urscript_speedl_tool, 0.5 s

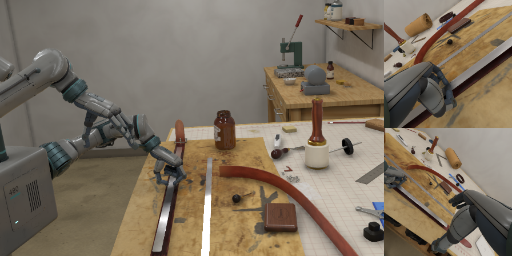R -230 317 1017, 0 100 0, 100 0 2, 93, tips 15 -10 122, 21 103 119, 4 105 123, -13 105 119, -28 101 98. L -110 563 1269, -5 99 -15, -99 -3 13, 0, tips 18 -33 104, 19 -62 105, 7 -33 71, -8 -29 65, -17 -31 58. Camera 581, -2 28 96, 100 8 0

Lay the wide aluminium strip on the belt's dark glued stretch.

speedl(in_tool([0.000, 0.000, 0.000, 0.00, 0.00, 0.00]), a=5) # right
rq_move(0) # right
set_thumb([0.000, 0.000, 0.000]) # right
set_index([0.000, 0.000, 0.000]) # right
set_middle([0.000, 0.000, 0.000]) # right
set_ring([0.000, 0.000, 0.000]) # right
set_little([0.000, 0.000, 0.000]) # right
speedl(in_tool([-0.002, 0.001, 0.014, 0.00, 0.00, -0.02]), a=5) # left
rq_move(255) # left
set_thumb([0.000, 0.000, 0.000]) # left
set_index([0.000, 0.000, 0.000]) # left
set_middle([0.000, 0.000, 0.000]) # left
set_ring([0.000, 0.000, 0.000]) # left
set_little([0.000, 0.000, 0.000]) # left
